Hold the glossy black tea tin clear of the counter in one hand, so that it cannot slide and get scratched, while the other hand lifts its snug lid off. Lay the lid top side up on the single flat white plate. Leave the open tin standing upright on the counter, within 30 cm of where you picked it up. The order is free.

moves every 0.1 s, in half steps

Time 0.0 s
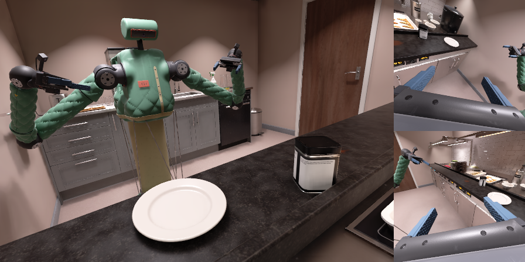C517 R389502442597523495501478402110e260567508 L539500517459536416409478534110e577565654

R500498502500500500496 L500498502
R506498499 L502500498
R517498493500500502500 L502504490
R540500484501502504500 L506510471498498498500
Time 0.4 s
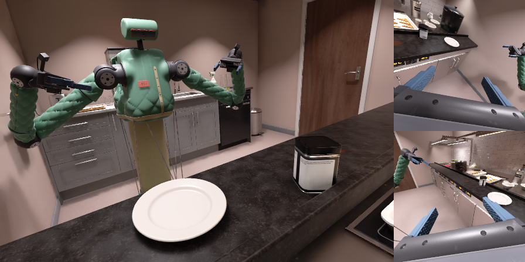C517 R391502441597524495501479402106e260565506 L539501516459537416409478534110e577565653

R563502472501502508500 L513516452
R578504466501502510500 L517522439498498498500
R585504463503502510500 L518524431496496499500
R576504468503502510500 L515522437496496499500
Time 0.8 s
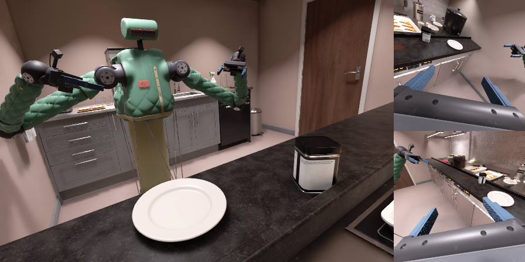C517 R410504432595531495501481402106e257545490 L543507500462535415408480533110e579566645

R553502478501502508500 L512514456496496499500
R536500486501502506500 L508508473
R531498491501502504500 L507506477498498498500
R529498490501502504500 L506508475
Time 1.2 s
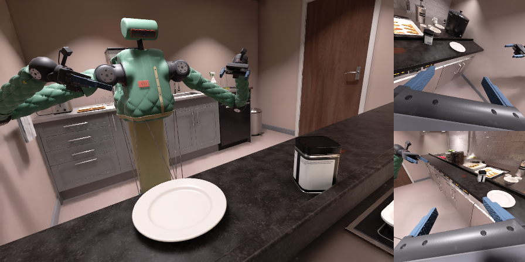C517 R418505428593536494501482402106e256526479 L544509493464534413407481532110e580567639

R528500486501502506500e530488457 L506510473498498500500
R534502483501502506500e549538452 L509510468498498500500
R542502484501502506500e571572445 L511512464498496498500
R546502481501502508500e586584441 L510512462
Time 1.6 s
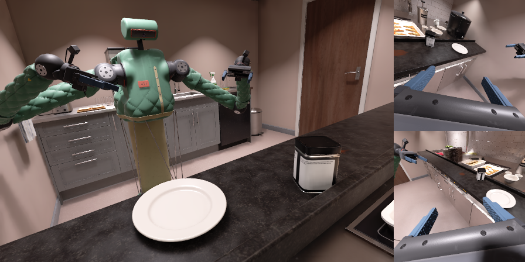C517 R427506424591540493500483401106e265530470 L546512485465533412406482530110e579570633

R546500481501502508500e591582444 L510512462496498499500
R554500480503502510500e603582442 L512516456496496499500
R565502474504502512500e614560434 L514518447495496497500
R576504468502502514500e611532431 L517522437495496497500
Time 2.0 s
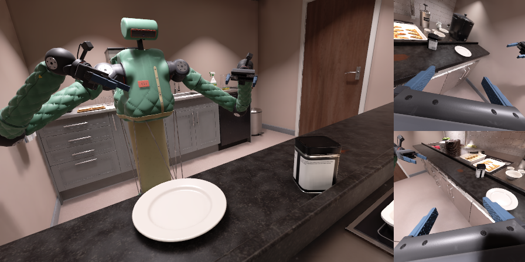C517 R440507418588548493500485401106e286545457 L549517473468531411405485529110e577573625

R583506463502504516500e615514428 L520526428495494497500
R589506462505506518500 L521528422493494497500
R591504460505504518500 L520526420493494497500
R589504460505504518500 L521526422493492497500
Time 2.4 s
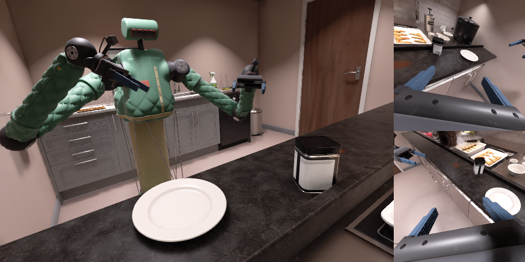C517 R460509408580559493500489401106e311546442 L554523455472528408404488525110e574578611

R589504460503504518500 L520526420493492497500
R591504460503504518500 L520528420493494497500
R593504458505506518500 L520526418493494497500
R589506460505506518500 L520528420493492497500e467520428
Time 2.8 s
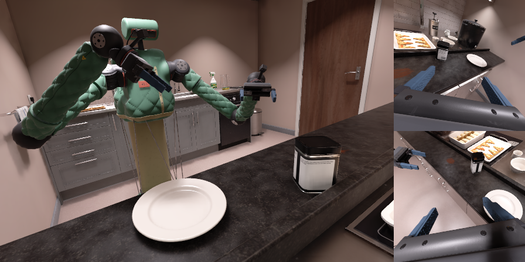C517 R481511399571570493498492400106e337541432 L559530436477525406403491521110e569582597

R589506460505504518500 L520526420493492497500
R587504459505504518500 L518528420493494497500
R591504458503504518500 L520526418493494497500
R591506458502504514500 L518528420495494497500
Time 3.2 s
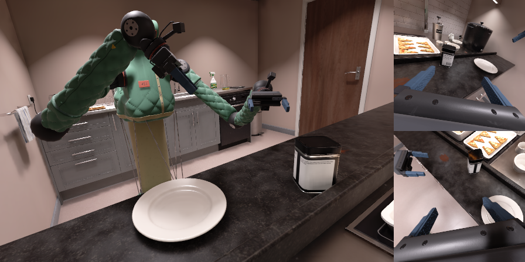C517 R501513389561579494496495400106e361534426 L563537417482521404402494517110e563584583

R589506460502504512500e612464493 L516528421495494497500
R589506460502504512500e611458498 L516528421495494497500
R589504462504504512500e618454503 L514530421495494497500
R591508462504504512500e621454510 L514532421496494499500
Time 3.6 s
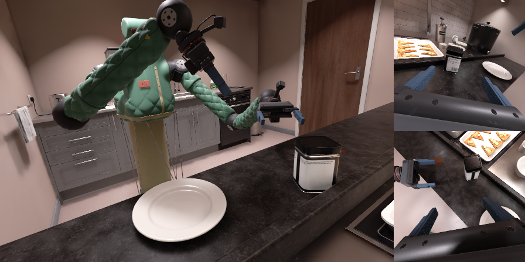C517 R520514381553585495494497400106e385524425 L566544401486519403401497514110e558584570

R592510464502504512500 L512534421496494499500
R592512468502504514500 L511534422493494497500
R585514475502504512500 L506534434493494497500
R574514483501502510500 L500530447495496497500
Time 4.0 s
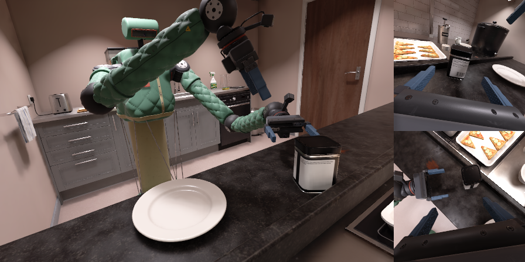C517 R542518373543590496492499400106e409512429 L569554383490515402401499510110e552582557

R551510490501502508500 L499520464
R528506496501502504500 L497508480
R508502499 L495502493500498500500
hold
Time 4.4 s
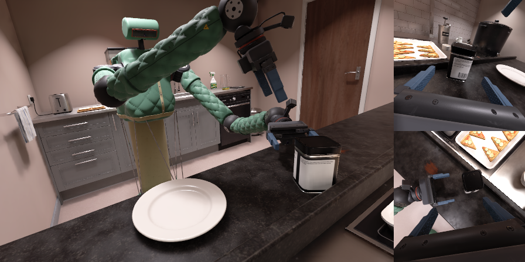C517 R549519373540592496491499400106e420507433 L569556378491514401400500509110e550581553

hold
L498496502
hold
hold
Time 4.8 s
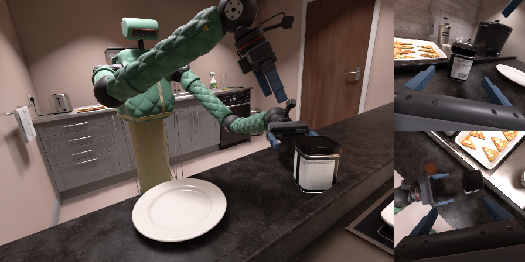C517 R549519372540592496491499400106e420508433 L569556379491514401400500509110e550581553

L494494503
R492494501 L492492503
hold
hold
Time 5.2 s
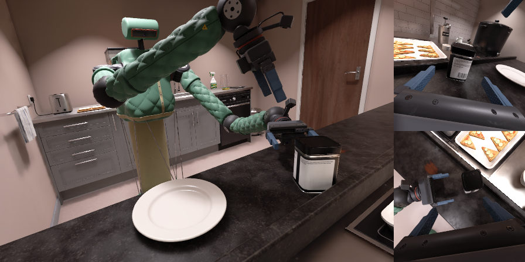C517 R548519372540592496491499400106e420508433 L569556379491514401400500509110e550581553

hold
L497496490500500500492
L494500477
L489504455500498500500
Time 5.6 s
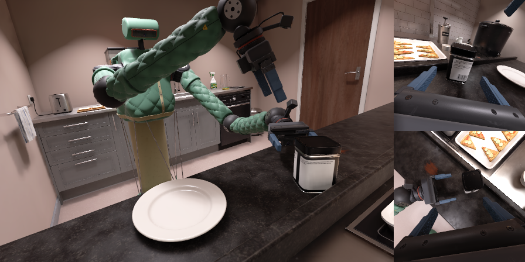C517 R548519372540592496491499400106e420508433 L569557375491514401400499509102e549580551

L489508437
L488506421500498498500
L490508417
L489506429
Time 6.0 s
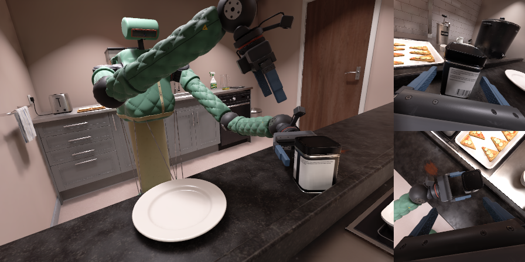C517 R548519372540592496491500400106e420508433 L567559357492514401400500508102e544573536

L492504445500498500500
L494500462
L494496477
R499496504 L497496492
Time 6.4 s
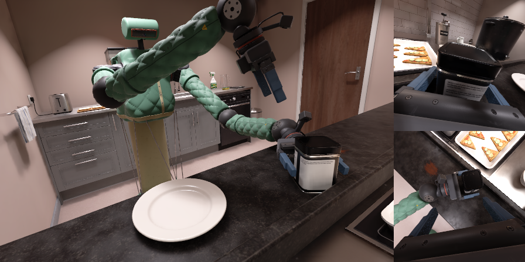C517 R548519372540592496491500400106e420508433 L566560349493514401400500508102e540566527

L496494501
hold
hold
L496494503500500500460
R496496501 L496494503500500500460
